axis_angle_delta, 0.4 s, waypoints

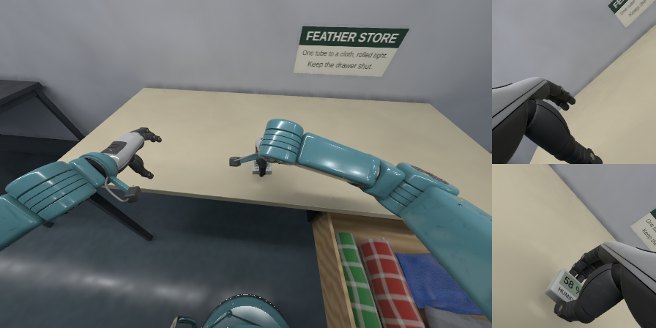R 517 -46 882, 4 0 -100, 100 0 4, 40, tips 16 18 124, 21 73 125, 4 73 126. L 502 263 936, 48 -2 -87, -87 5 -49, 90, tips 15 6 124, 21 -99 125, 4 -99 125. Base. Head 0 49. Camera 184 1 1269, 66 0 -75, 0 -100 0

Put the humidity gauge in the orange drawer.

right position: 0.0 0.0 0.0; gripper: 2.5; thumb: 0.1 1.6 -0.3; index: 0.0 -1.0 -0.2; middle: 0.0 -0.6 -0.1
left position: 0.0 -0.1 0.0; thumb: 0.0 0.0 0.0; index: 0.0 0.0 0.0; middle: 0.0 0.0 0.0
base: -11.2 -0.2 -3.4
